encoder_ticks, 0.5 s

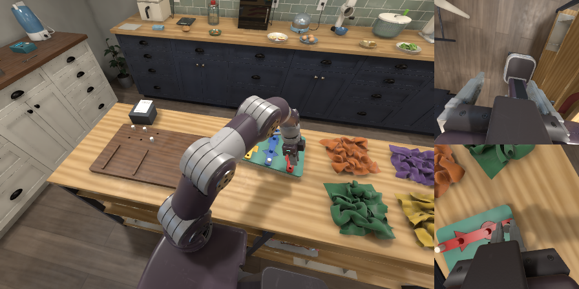R joints 123 33 36 62 -33 48 98, -287 -559 111, -39 13 -91, 33 94 0, 16. L joints 10 -2 18 128 0 36 -10, 315 231 187, 0 0 -100, 0 -100 0, 94. Torso joints 722. Base. Head -78 51. Camera -46 -76 752, 13 -61 -78, -98 -21 0
3448,2420,2459,2749,1677,2594,3162,16,2157,2028,2249,3503,2049,2461,1938,94,722,0,0,2048,1160,2632

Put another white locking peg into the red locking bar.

3447,2431,2464,2744,1671,2584,3172,9,2157,2028,2248,3503,2049,2461,1938,94,722,0,0,2048,1160,2632
